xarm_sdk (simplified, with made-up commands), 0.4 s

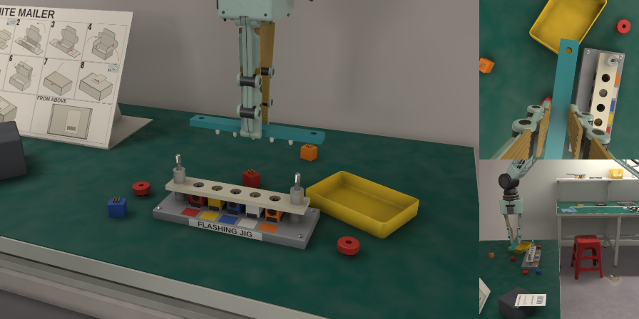R 826 -399 134, -3 1 -100, -100 0 3, 26. Camera 108 -652 416, 84 33 -42, 36 -93 -1
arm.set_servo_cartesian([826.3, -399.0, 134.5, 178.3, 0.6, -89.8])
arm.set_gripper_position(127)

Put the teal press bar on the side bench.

arm.set_servo_cartesian([910.1, -398.9, 66.0, 180.0, 0.1, -89.7])
arm.set_gripper_position(106)
